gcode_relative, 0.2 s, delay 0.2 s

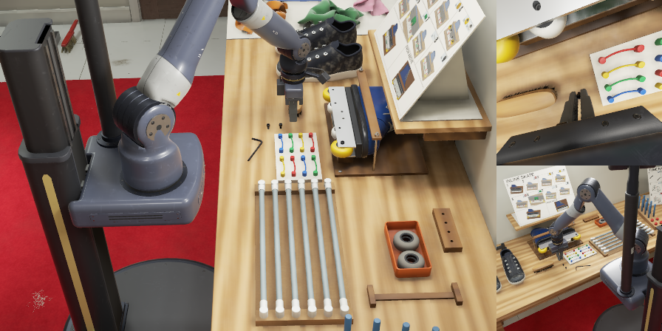R 416 297 42, 0 0 -100, -1 -100 0, 8. Base. Camera 326 -1271 1144, -2 78 -63, 100 0 -4

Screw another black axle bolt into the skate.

G91 G1 X13.1 Y-11.4 Z27.6 A0.1 B-0.1 C6.8 S0.3
